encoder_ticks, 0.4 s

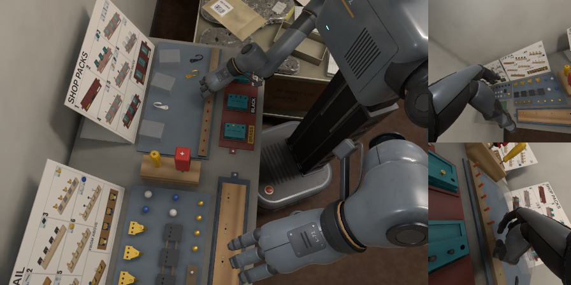R joints -32 21 -30 108 -41 -35 34, 378 -219 30, 21 -30 -93, 96 26 13, 4, tips 18 32 108, 25 61 109, 6 43 75, -13 40 67. L joints 21 87 13 124 84 -91 39, 500 348 557, 0 0 -100, -100 0 0, 96, tips 17 13 122, 29 -106 123, 6 -107 125, -18 -107 121. Torso joints 813. Base. Camera 628 347 1097, -17 -32 -93, -94 34 6
1683,2285,1712,3277,1577,1652,2433,4,18,32,108,25,61,109,6,43,75,-13,40,67,2290,3039,2201,3458,2999,1018,2490,96,17,13,122,29,-106,123,6,-107,125,-18,-107,121,813,0,0,2048

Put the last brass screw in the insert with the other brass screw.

1689,2268,1720,3238,1553,1680,2451,4,18,32,107,25,61,109,6,43,75,-13,40,67,2289,3039,2203,3458,2999,1018,2489,96,17,13,122,29,-106,123,6,-107,125,-18,-107,121,813,0,0,2048
